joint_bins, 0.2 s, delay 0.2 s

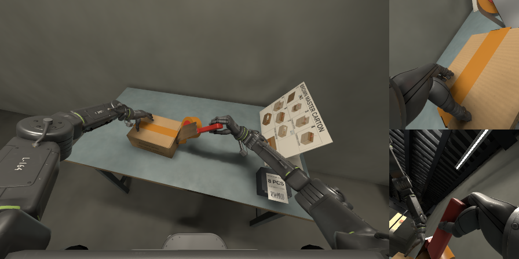R joints 31 30 -45 68 -8 65 65, 529 -73 257, 18 97 -17, 13 14 98, 16, tips 27 17 104, 18 50 104, 5 41 101, -8 36 47, -18 35 43. L joints 77 33 -116 43 -32 31 119, 662 271 115, 3 -2 -100, -77 63 -4, 81, tips 13 11 103, 18 -89 104, 3 -89 106, -11 -90 102, -23 -88 85. Torso joints 800. Base. Head 0 50. Camera 127 -2 707, 64 0 -76, 0 -100 0

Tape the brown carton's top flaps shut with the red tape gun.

127 125 128 121 128 133 125 0 127 129 128 128 127 128 128 129 129 128 128 128 128 128 128 128 128 128 128 128 128 128 255 128 128 128 128 128 128 128 128 128 128 128 128 128 128 128 128 128 128 128 128 128
